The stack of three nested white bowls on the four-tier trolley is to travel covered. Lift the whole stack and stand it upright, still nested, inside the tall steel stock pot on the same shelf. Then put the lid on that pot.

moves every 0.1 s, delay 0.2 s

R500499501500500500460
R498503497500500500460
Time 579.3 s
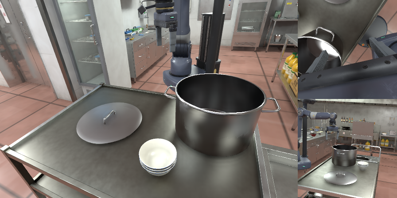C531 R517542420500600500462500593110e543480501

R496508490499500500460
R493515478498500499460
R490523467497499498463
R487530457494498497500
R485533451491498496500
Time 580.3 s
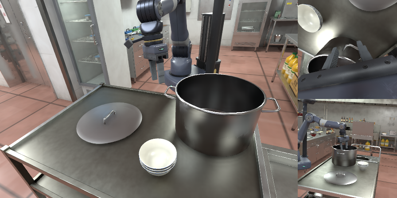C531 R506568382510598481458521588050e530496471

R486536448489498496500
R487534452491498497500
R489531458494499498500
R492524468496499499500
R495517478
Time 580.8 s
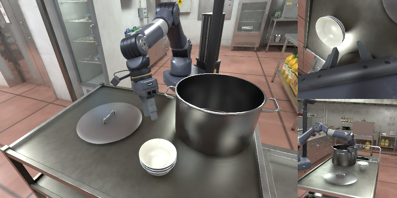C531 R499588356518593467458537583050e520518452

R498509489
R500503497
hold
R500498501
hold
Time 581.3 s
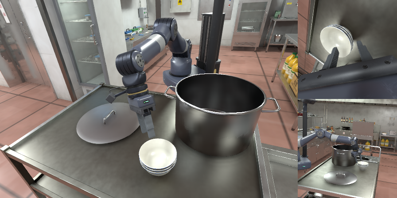C531 R497593349518592466457539581050e518528447

hold
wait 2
R501498502
hold
R501498502
hold
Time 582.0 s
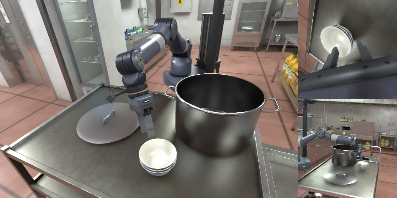C531 R497593349518592465457539581050e518527447

hold
R501507499
R502516497
R502525496
R502527496
R503523497
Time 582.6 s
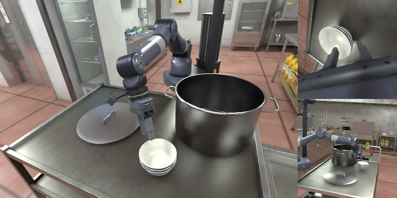C531 R498598348518592466457539581050e518531446

R502516498
R501508500
hold
hold
R501498501500501500460
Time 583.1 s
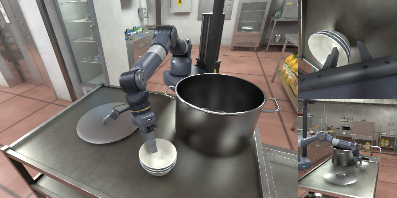C531 R499608346518592466457539581050e518535444

R501498501500501500460
R500499501500500500460
R500499502499499500460
hold
R501498501500500500500
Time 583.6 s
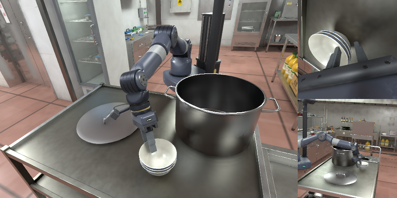C531 R499608346518592465458539582028e518535444

hold
hold
hold
hold
hold
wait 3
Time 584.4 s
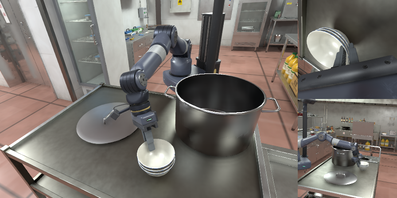C531 R499607346518592465457539581011e518535444

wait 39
R500491503
R499482504
R497469506
R498458508
R501451509
R506449509
R512448510
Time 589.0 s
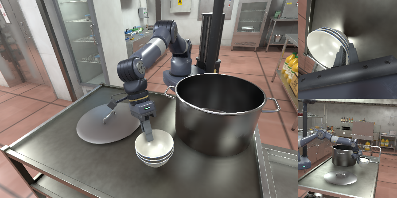C531 R498593349518592465457539582011e519526448

R517450511
R521452513
R525453515
R530459517
R535464519
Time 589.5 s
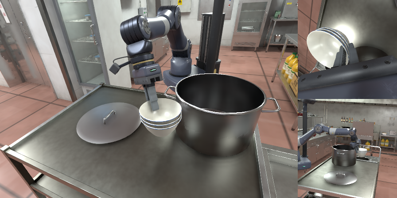C531 R506566354518592465457539582011e525512455

R541473521
R545480523
R546489523
R547495524
R547499524
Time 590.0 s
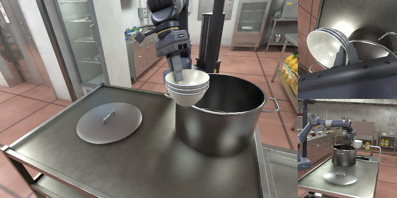C531 R527552365518592465457539582011e538495469

R547500524
R543502522
R537504520
R527504515
R518503510
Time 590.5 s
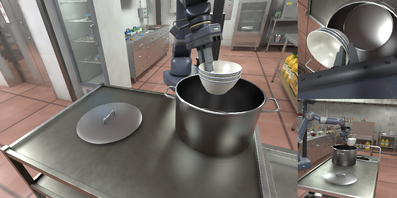C531 R552552377518592465457539582011e548487482

R509501505
hold
R499499501
hold
hold
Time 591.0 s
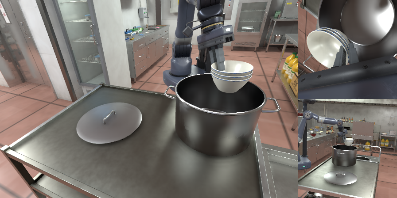C531 R559554380518592466457539582011e549486484

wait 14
R500506501
R499516501
R499528501
R499536501
R500543501
